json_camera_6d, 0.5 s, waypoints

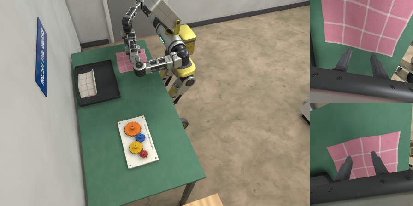R -223 -513 1832, 0 60 80, 97 -19 15, 46. L -170 -350 1711, 0 60 80, 97 -20 15, 46. Base. Camera 1259, 0 -60 -80
{"right": {"position": [-0.223, -0.513, 1.832], "rotation": [-0.243, -0.775, 0.583, 0.970, -0.195, 0.145], "gripper": 0.046}, "left": {"position": [-0.170, -0.350, 1.711], "rotation": [-0.249, -0.777, 0.578, 0.968, -0.202, 0.146], "gripper": 0.046}, "base": [0.000, 0.000, 0.000]}

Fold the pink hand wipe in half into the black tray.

{"right": {"position": [-0.215, -0.463, 1.901], "rotation": [-0.243, -0.776, 0.582, 0.970, -0.196, 0.144], "gripper": 0.046}, "left": {"position": [-0.164, -0.299, 1.779], "rotation": [-0.241, -0.779, 0.579, 0.971, -0.195, 0.141], "gripper": 0.046}, "base": [0.000, 0.000, 0.000]}
